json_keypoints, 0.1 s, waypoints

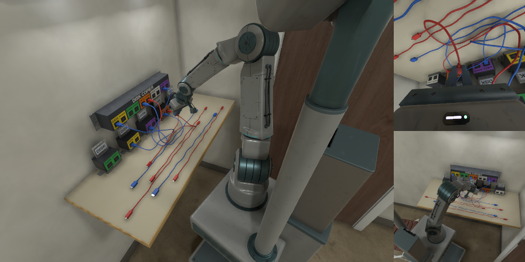R 550 -120 133, 50 -6 -86, 11 99 -1, 11. Base. Camera -93 442 676, 52 -58 -62, -77 -64 -4
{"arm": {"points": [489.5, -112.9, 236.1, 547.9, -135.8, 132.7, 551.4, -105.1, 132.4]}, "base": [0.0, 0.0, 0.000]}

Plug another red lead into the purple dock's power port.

{"arm": {"points": [537.0, -91.8, 184.9, 598.0, -95.3, 81.1, 595.7, -75.4, 81.1]}, "base": [0.2, 0.0, 0.000]}
